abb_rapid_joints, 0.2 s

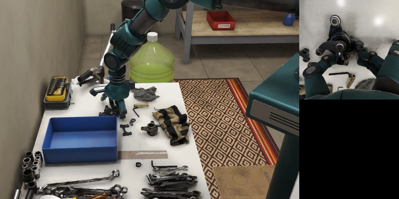R joints -14 85 64 2 29 38, 688 151 3, 4 -2 -100, 90 -42 5, 37, tips 0 -29 129, 35 99 133, 12 27 131, -12 26 131, -35 99 133. Camera -142 942 824, 54 -64 -55, -76 -65 2
MoveAbsJ [-13.6,85.0,63.9,2.1,28.9,37.8], vmax, fine, tool0;
g_MoveTo 36.9;
Set_thumb [0.0,-28.6,128.7];
Set_index [34.5,98.8,132.6];
Set_middle [11.5,26.6,130.5];
Set_ring [-11.5,26.3,130.8];
Set_little [-34.5,98.8,132.5];

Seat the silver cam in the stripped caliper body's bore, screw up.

MoveAbsJ [-13.6,85.2,63.7,2.1,28.8,37.8], vmax, fine, tool0;
g_MoveTo 28.8;
Set_thumb [0.0,-23.6,128.7];
Set_index [34.5,102.8,128.7];
Set_middle [11.5,21.6,130.5];
Set_ring [-11.5,21.3,130.8];
Set_little [-34.5,102.8,128.6];
